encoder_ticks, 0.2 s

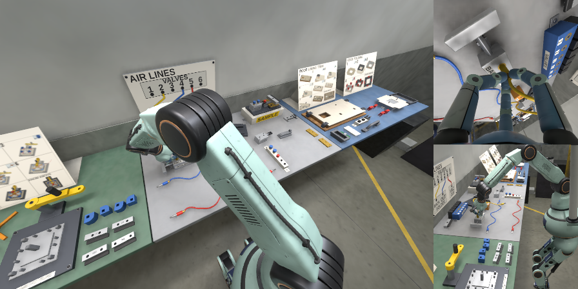R joints -29 38 88 -42 52 112, 543 180 930, 28 -39 -88, 50 -72 48, 3, tips 0 -6 143, 12 8 147, -6 4 147. Torso joints 274. Base. Head -25 48. Camera 41 176 1522, 61 -28 -74, -42 -91 0
1713,2482,3044,1566,2642,3324,3,0,-6,143,12,8,147,-6,4,147,274,0,0,2048,1764,2595

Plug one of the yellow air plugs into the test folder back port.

1717,2496,3039,1562,2635,3326,0,0,1,140,-5,-3,136,12,-8,135,273,0,0,2048,1765,2595
